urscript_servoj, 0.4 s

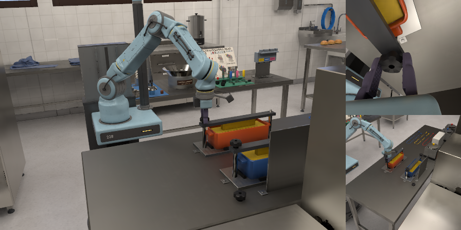R joints -49 41 -30 89 6 66 96, 547 281 134, 0 0 -100, 98 -22 0, 34. Torso joints 532. Base. Camera 1532 -162 533, -90 29 -33, 32 95 -4
servoj([-0.8542, 0.7189, -0.5284, 1.5533, 0.0993, 1.1477, 1.6802])
rq_move(134)
set_torso([0.532])
set_base([0.000, 0.000, 0.0000])

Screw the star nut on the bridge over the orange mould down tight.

servoj([-0.9285, 0.7397, -0.6596, 1.5793, 0.1926, 1.1711, 2.0341])
rq_move(254)
